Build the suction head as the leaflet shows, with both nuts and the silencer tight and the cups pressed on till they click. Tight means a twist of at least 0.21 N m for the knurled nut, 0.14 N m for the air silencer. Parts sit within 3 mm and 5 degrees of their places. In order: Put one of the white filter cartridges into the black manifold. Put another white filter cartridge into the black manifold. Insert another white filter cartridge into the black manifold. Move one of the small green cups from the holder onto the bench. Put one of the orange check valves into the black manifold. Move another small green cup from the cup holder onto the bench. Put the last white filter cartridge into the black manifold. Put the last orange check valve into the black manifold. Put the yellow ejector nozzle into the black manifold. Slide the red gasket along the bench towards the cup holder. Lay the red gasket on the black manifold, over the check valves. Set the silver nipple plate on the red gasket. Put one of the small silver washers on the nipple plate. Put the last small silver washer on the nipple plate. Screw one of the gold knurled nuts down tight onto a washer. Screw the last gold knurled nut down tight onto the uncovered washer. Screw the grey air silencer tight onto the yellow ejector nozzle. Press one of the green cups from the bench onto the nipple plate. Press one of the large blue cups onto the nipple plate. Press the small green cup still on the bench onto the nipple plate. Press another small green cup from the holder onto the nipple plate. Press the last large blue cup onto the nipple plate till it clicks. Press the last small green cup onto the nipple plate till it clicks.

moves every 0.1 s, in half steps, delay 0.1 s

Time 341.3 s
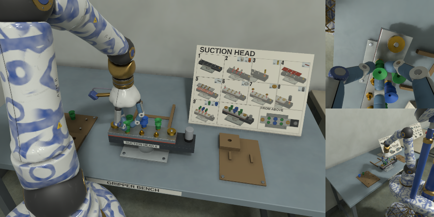C536 R470629412500600502541498591018t500483646i516508646m486507646e447520348

R500504500500500500500t500499499i501501500m499501500
R500498500t500498500i501501500m498501500
R500492500t500496500i504502500m495503500
R500482500t500492500i507504500m492505500
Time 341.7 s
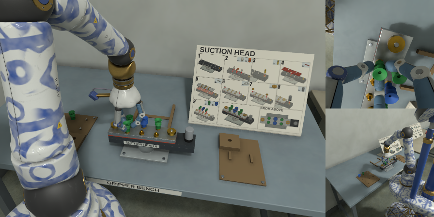C536 R470630412500600502542498591022t500480646i518510646m485508646e447520348

R500474500t500493500i505504500
R487468508500504500500
R470468518500510500500
R448478531499516502500i501501500m499501500
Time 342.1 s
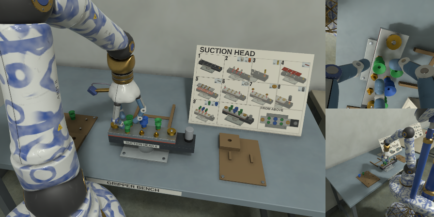C536 R470624412500600502543498590038t500473646i523513646m477513646e448519345

R428490541499520502500
R417500549500526500500
R413506548500530500500
R415512549500530500500
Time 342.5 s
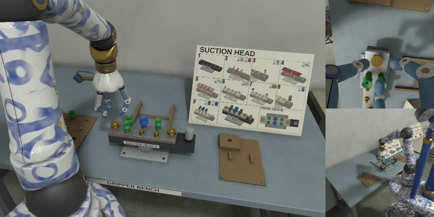C536 R455622421500600501556499583039t500472646i524514646m476514646e443520349

R413516551500530500500
R415518549502532501500
R413520548500532503500
R416522548500532503500
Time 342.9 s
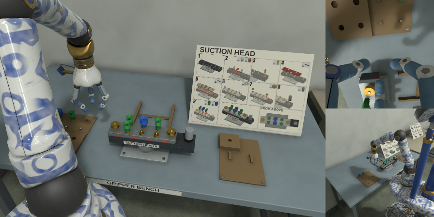C536 R437625431501600501574499568039t500472646i524514646m476514646e434524359

R417524549502530501500
R415526549502530501500
R417528549502532501500e441544541
R420532548502528501500
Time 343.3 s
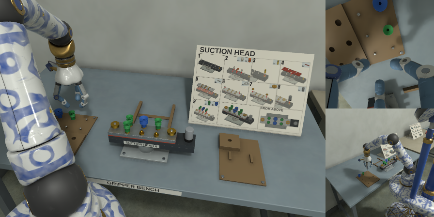C536 R418630442500600500587500549039t500472646i524514646m476514646e423532369

R420536545502524501500
R432538539502520501500
R446536533502516501500
R467530521502510501500
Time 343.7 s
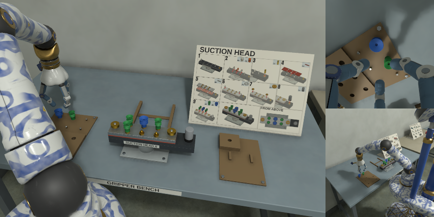C536 R402637451500600499595500532039t500472646i524514646m476514646e412543377

R482526511502506501500
R492516507
hold
hold
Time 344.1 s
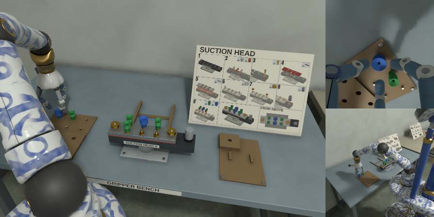C536 R396643454500600500596500526039t500472646i524514646m476514646e409548381

hold
R500510497
R498520496
R498526496
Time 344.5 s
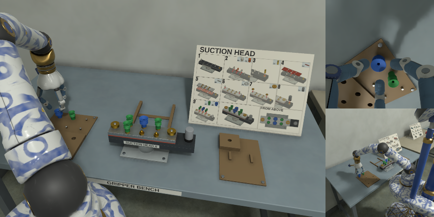C536 R396644454500600500596500527039t500472646i524514646m476514646e409548381

R500526497
R500520500
R500512500
R500506500
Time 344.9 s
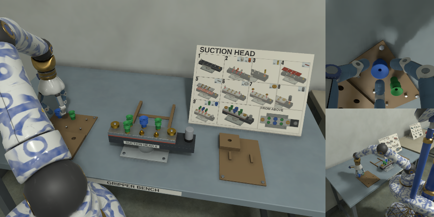C536 R396649454500600500596500527039t500472646i524514646m476514646e408550382

hold
hold
hold
Rt500504500i497498500m503498500
hold
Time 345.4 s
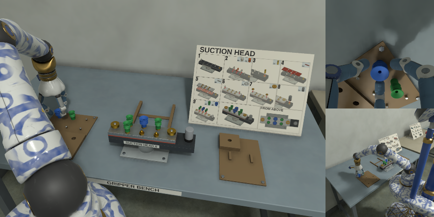C536 R396650454500600500596500527039t500472646i524514646m476514646e407550382

Ri497498500m503498500
Rt500504500i497498500m504498500
Ri497498500
Rt500504500i497498500m504498500
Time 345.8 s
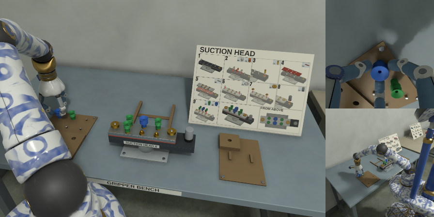C536 R396650454500600500596500527030t500478646i520512646m480511646e408550382

R500496500t500504500i496498500m504498500
R500490500t500501500i498499499m502499499
R500482500t500505498i492495496m508495496
R501476498t500510495i486491492m514492492
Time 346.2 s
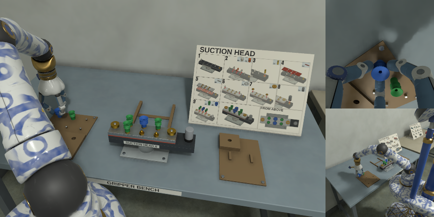C536 R396648454500600500596500527027t500479647i519511647m482511647e408550382

R512462494500506500500t500512494i485491492m515491492
R525448486500514500500
R548440475500520500500
R566438467500526500500
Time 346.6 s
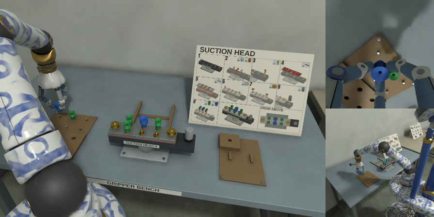C536 R400639452499600500598500520024t500481646i518511646m483510646e410545379

R578442461498530499500
R583448457498534499500
R589454456498536499500
R592458456498536499500
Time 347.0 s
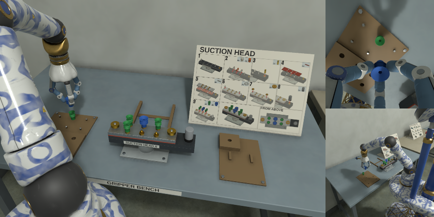C536 R416628443499600501600501497024t500481646i518511646m483510646e418534369

R593462454498536499500
R591466453498536499500
R594470452498536499500
R594472452500536497500
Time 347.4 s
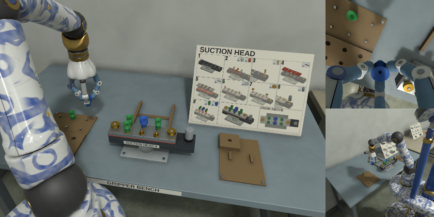C536 R436620433499600501596501471024t500481646i518511646m483510646e428526359

R597476452500536497500
R597480452498536499500
R597488452498536499500
R597494452498536499500
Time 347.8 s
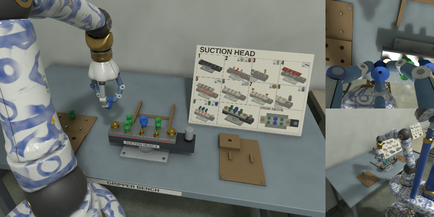C536 R457615423499600501585501447024t500481646i518511646m483510646e438521350

R597504452498532499500
R593516454498528499500
R573530464500522497500e500502510
R552538473500518497500
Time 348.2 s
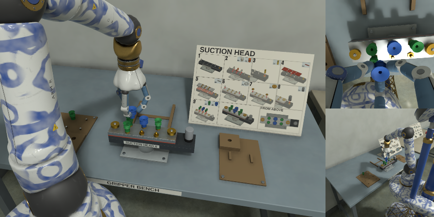C536 R477617413499600501570501429024t500481646i518511646m483510646e445519346

R528538486498512499500
R514532495498506499500
R506518499
hold
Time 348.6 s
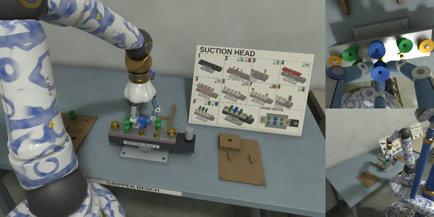C536 R482624410499600500565501424024t500481646i518511646m483510646e443521351

hold
hold
hold
R498504499501500498500
R497506500504500498500
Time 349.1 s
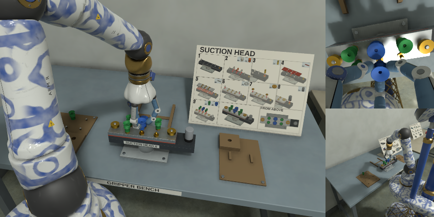C536 R482625410500600500565500424024t500481646i518511646m483510646e442521352

R497508500
R500508500
R500510500
R500510500
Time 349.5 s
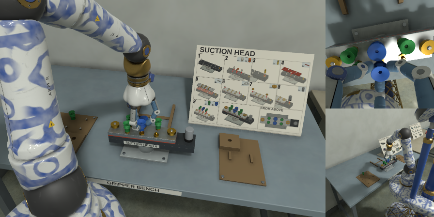C536 R482627410501600502565501424024t500481646i518511646m483510646e442521351

R500510500
R500510500
R500510500
R500508500
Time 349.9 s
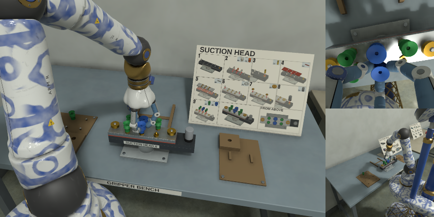C536 R482629410501600502565501424024t500481646i518511646m483510646e442521353

hold
R500504500
hold
hold
R500500500
hold
Ri486490493m514493494
hold
R500500500
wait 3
R500502500t500508496i490493495m510495495
R500506500t500502499i497498499m503498499
Rt500499500i501500500m499500500
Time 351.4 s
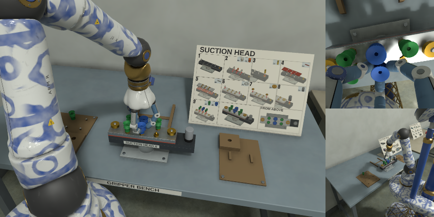C536 R482629410501600502565501424024t500480645i518510646m483510645e442522354

Rt500499500i501501500m499501500
R500500500t500498500i502501500m498501500
R500492500m499501500
R500480500
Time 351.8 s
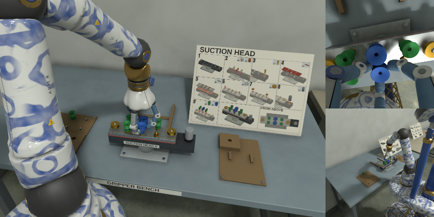C536 R482630410501600502565501424029t500478646i520512646m481511646e442522354

R496470502500498500500m499501500
R480466510500492500500t500499500m498501500
R461466523497484500500
R436476540497474500500t500498501m499501501
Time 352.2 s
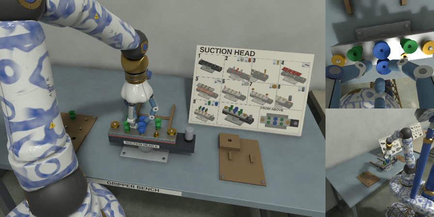C536 R479623411501600502568501427031t500477646i521512646m480512646e443520349

R416490550498466499500i501501501m499500501
R406502555500460500500
R404508554499456502500
R403512555499454502500
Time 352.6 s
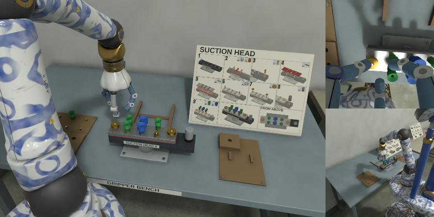C536 R461622422501600501585499447034t500475647i522513647m479512647e438521352

R403516555499452502500
R404522556500454503500
R406526555500454503500
R406530555502452501500
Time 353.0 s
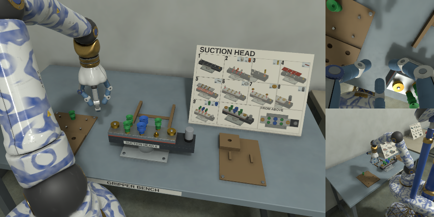C536 R440626434501600500598499479034t500475647i522513647m479512647e429526361

R407532556502452501500
R411538554500458503500
R416544550500464503500
R431546541502470501500
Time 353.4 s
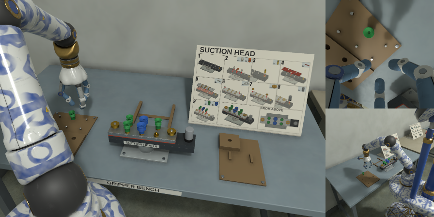C536 R420633445501600499599499511034t500475647i522513647m479512647e420534371

R448546531502478501500
R469540519500486503500e479528522
R486530509500492503500
R495516504
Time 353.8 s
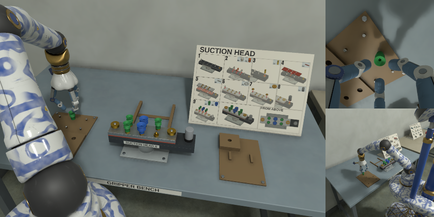C536 R410642451501600499597500526034t500475647i522513647m479512647e414543379

hold
hold
hold
R502510501503500500500
R502520501
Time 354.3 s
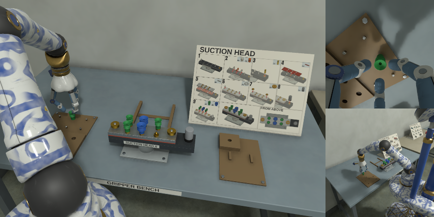C536 R410643451500600499596500527034t500475647i522513647m479512647e414544380

R500524500
R500524500
R500518500
R500512500
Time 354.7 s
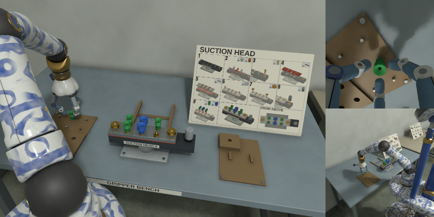C536 R410648452500600500596500527034t500475647i522513647m479512647e413545381

hold
hold
hold
Rt500505500i495497500m505498500
hold
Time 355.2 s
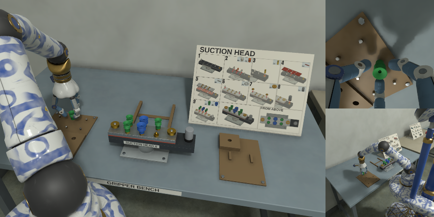C536 R410650452500600500596500527034t500475647i522513647m479512647e413546382

Rt500505500i495497500m505497500
Rt500505500i495497500m505497500
Rt500505500i495497500m505497500
Rt500501500i499499500m505497500
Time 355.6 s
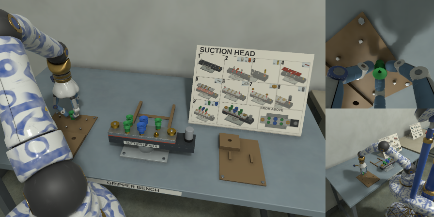C536 R410650452500600500596500527022t500481647i516510647m484509647e413546382

R502496501t500503498i495497497m505497497
R502492501t500508495i488493493m510494493
R500484500t500512494i484491491m514492491
R501476498t500510496i488493494m511494494
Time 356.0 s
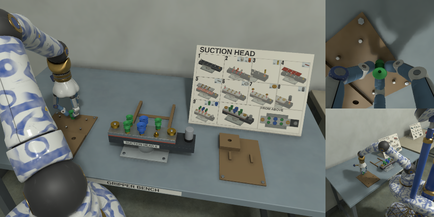C536 R410649452500600500596500527018t500482646i515509647m486508647e413546381

R510460493500506500500
R524446488500512500500i488493494
R545436476500518500500
R565432466500524500500i487492493m512493494
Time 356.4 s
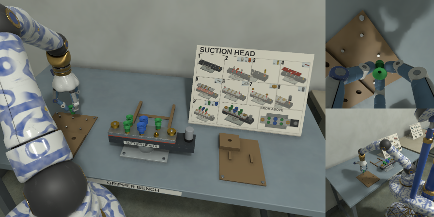C536 R412641450500600501597500522018t500483646i515509647m486508646e415541378

R578434458499528502500t500511495i485491492m513492493
R585438455497532500500t500513494i484490490m515491491
R587444455498534499500
R589450453498534499500i484490491
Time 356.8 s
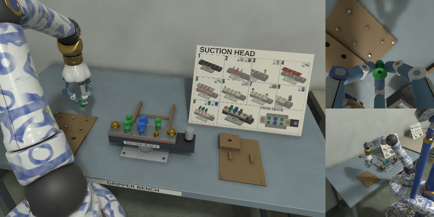C536 R426628443499600501600501506017t500483646i515509646m486508646e424531368

R593454451498534499500
R594458452498534499500
R595462451498532499500
R597468449498532499500
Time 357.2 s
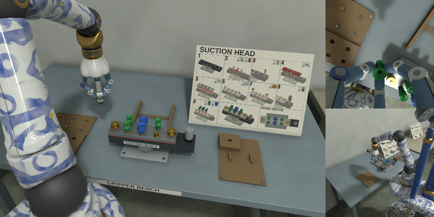C536 R447617432499600501597501478017t500483646i514509646m486508646e433524357

R598474450498534499500
R598480450498534499500
R599488449498534499500
R600500447498532499500
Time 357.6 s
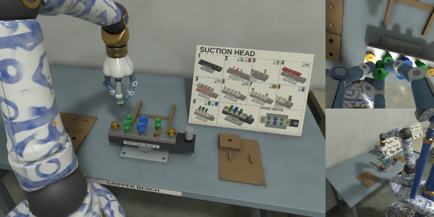C536 R468611421499600501589501454017t500483646i514509646m486508646e443520348

R595518451498530499500
R587536455498526499500
R564550467498520499500
R540558479498516499500e485514548
